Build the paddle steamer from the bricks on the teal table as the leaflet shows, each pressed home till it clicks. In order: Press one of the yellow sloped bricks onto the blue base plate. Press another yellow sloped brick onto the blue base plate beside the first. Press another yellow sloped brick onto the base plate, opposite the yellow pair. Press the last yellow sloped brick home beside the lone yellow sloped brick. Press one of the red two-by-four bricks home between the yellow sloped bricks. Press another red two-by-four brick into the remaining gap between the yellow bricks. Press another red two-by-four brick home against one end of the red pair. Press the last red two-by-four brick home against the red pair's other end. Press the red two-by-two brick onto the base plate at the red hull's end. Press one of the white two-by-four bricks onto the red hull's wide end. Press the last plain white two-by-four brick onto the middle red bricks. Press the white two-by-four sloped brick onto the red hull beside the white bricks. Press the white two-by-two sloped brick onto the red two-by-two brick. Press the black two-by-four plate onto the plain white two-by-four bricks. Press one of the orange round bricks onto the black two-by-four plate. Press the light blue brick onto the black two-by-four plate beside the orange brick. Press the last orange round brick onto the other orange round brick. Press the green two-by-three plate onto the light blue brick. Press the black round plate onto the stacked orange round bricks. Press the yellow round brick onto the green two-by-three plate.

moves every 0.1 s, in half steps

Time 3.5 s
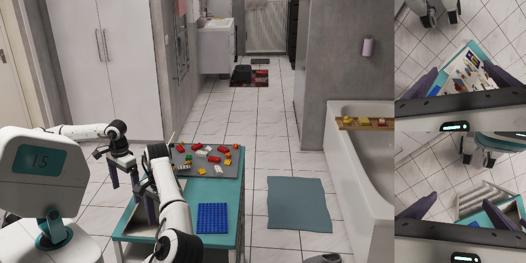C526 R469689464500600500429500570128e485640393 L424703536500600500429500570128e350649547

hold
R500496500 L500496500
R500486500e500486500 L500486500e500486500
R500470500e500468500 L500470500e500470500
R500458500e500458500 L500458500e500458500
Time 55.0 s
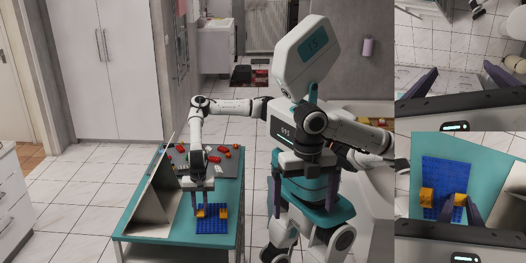C526 R491749559500600500400500504031e495657630 L562658442500600500599500511128e627624456

R500508500
R500506500
R500508500
R500510500
R500512500
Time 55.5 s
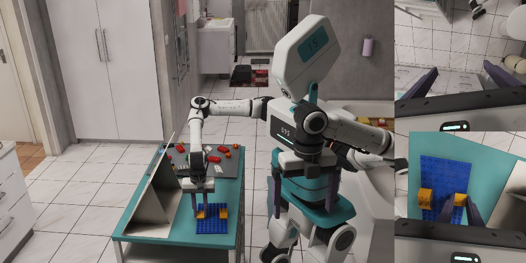C526 R491750559500600500400500504031e495658630 L562657442500600500599500511128e627624456

R500516500
R500520500
R500520500
hold
hold
R500510500
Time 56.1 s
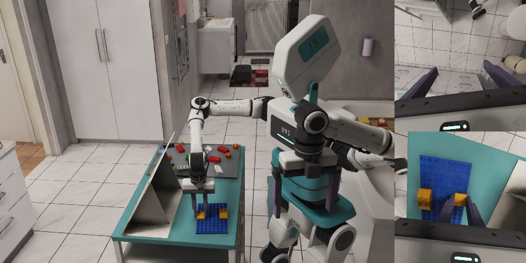C526 R491751559500600500400500504031e495658630 L562657442500600500599500511128e627624456

R500502500500500500511
hold
hold
hold
R500500500
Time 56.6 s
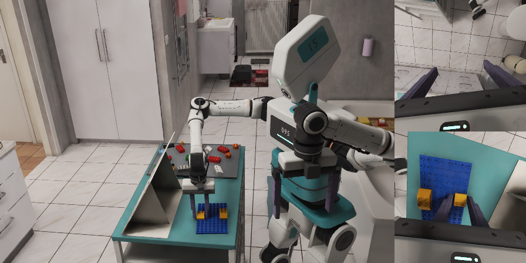C526 R491751559500600500400500504042e495658630 L561658442500600500599500511128e627624456

hold
R500496500
R500488500
R500478502
R504466508500506500500
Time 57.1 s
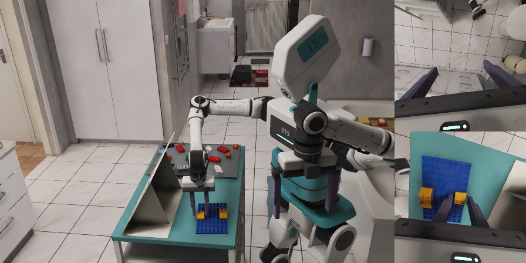C526 R491748560500600500400500505042e495657631 L561658442500600500599500511128e627624456

R509460520500514500497
R516468543500532500500
R524484563500548498500e508480558
R527494571500560498500
R529496569502566498500
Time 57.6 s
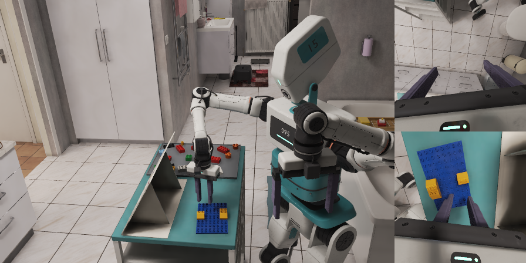C526 R496742572500600499408500538039e497652644 L561658442500600500599500511128e627624456

R528498567502566498500
R526500563502566500500
R524500561502566500500
R522500559500566500500
R524500557500568498500e524500555
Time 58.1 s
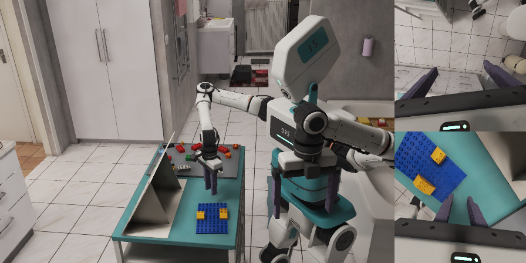C526 R503742591499600499454500589039e502652661 L561658442500600500599500511128e627624456

R524500555502568498500
R522498553502566500500
R522500553502566500500
R520500555500566500500
R520498555500566500500
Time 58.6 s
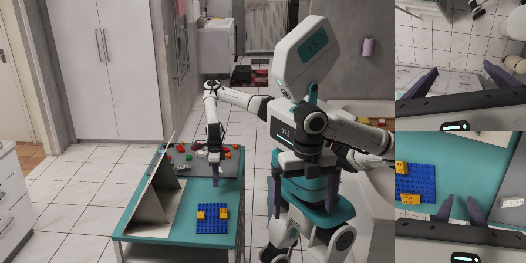C526 R510741605499600499515501599039e510655677 L561658442500600500599500511128e627624456

R518498555502568500500
R516500555502568498500
R514500557502566498500
R514500559500566500500
R510498560500566500500
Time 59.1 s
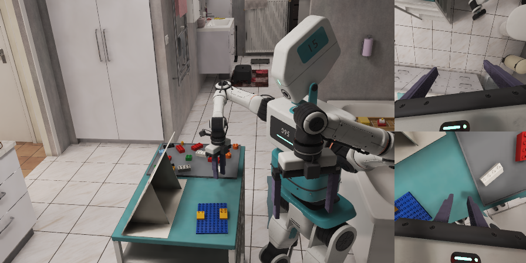C526 R513741619500600499567501574039e526662693 L561658442500600500599500511128e627624456

R506498562502566500500
R500500566502566500500
R496500568502566498500e581538537
R481498569502566498500e573540529
R465498569502564500500
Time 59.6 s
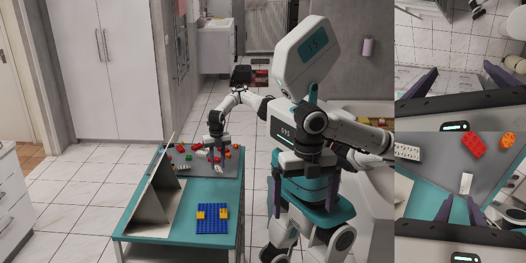C526 R512740639500600499599500514039e548672704 L562658442500600500599500511128e627624456

R446498566502556500500
R428498557502546500500
R410500541502526500500
R401500524
R395498512
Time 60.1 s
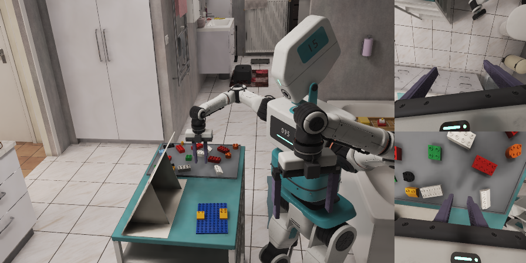C526 R489740652501600500599499485039e545671704 L561658442500600500599500511128e627624456

R396498506
R394498502
R396498502
R402498500e436468454
R412500499e442470454
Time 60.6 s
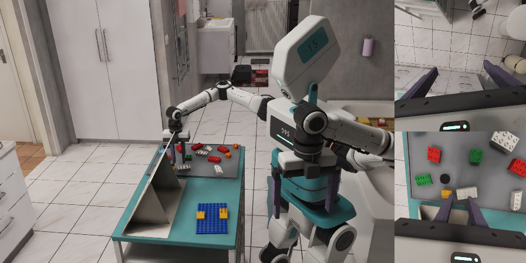C526 R462740653501600500599499486039e526661693 L561658442500600500599500511128e627624456

R430506499e457478462
R452514500
R474518499
R492518500500500502500
R500512500
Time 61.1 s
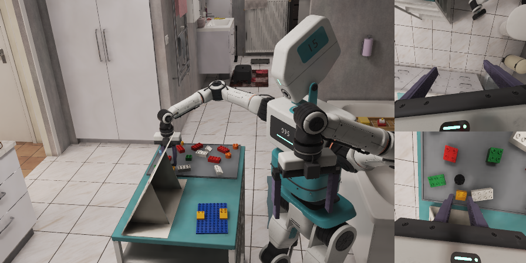C526 R453744653501600500599499486039e518659686 L561658442500600500599500511128e627624456

hold
hold
hold
R500512500
R500524500
R500530500
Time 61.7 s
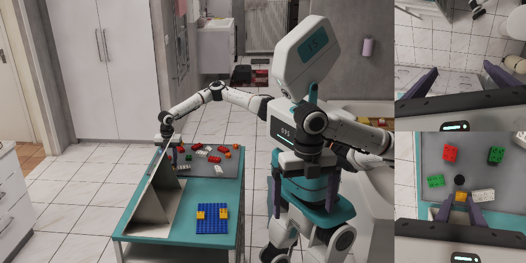C526 R453746653500600500599500486039e518659686 L562658442500600500599500511128e627624456

R500530500500500500462
R500520500
R500508500
R500502500
hold
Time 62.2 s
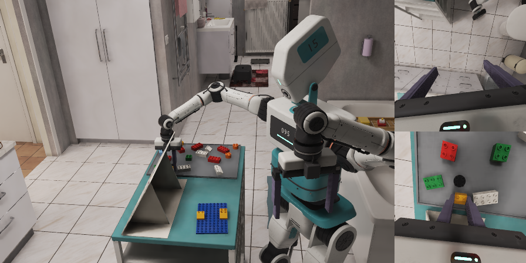C526 R453751653500600500599500486031e517660685 L562658442500600500599500511128e627624456

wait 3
R500490500
R502478500
R504462498
R512452498
R538456499
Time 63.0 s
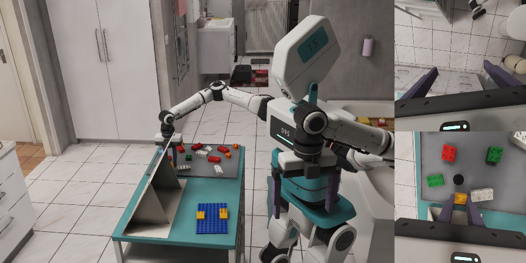C526 R455743653500600500599500486031e519659688 L561658442500600500599500511128e627624456

R568468500
R592482501
R606494500
R610500498
R612502494
